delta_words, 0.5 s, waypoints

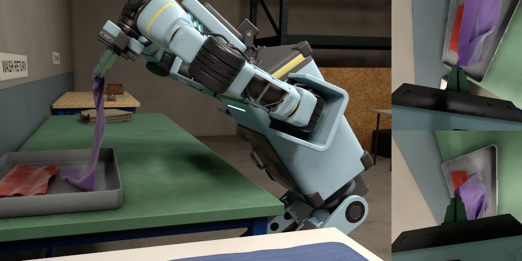R -299 13 1210, -56 82 -13, 80 58 18, 2. L -248 19 1012, -56 82 -13, 79 58 19, 3. Base. Camera 339, 0 17 99, 100 -1 0

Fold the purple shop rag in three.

R left 34 up 69 near 4 tipnear 3 tipleft 12 close 1 L left 35 up 55 near 2 tipnear 3 tipleft 12 close 1 B500500500
